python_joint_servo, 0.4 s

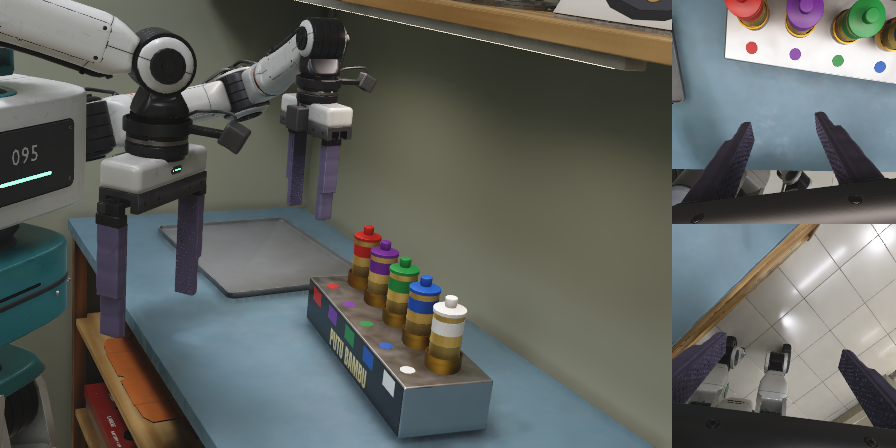R joints 149 19 -135 98 -35 74 -133, 424 -121 261, 0 0 -100, 0 -100 0, 128. L joints 107 68 -77 105 104 -115 100, 395 359 256, 0 1 -100, 85 -52 0, 70. Torso joints 375. Base. Camera 911 -870 637, -34 89 -29, 92 38 9
right.servo_j([2.600, 0.325, -2.362, 1.704, -0.619, 1.286, -2.321])
right.gripper.move(0.128)
left.servo_j([1.863, 1.180, -1.352, 1.834, 1.812, -2.012, 1.740])
left.gripper.move(0.070)
torso.move(0.375)
base.move(0.000, 0.000, 0.000)

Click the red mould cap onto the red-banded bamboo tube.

left.servo_j([1.907, 1.161, -1.378, 1.833, 1.849, -2.014, 1.770])
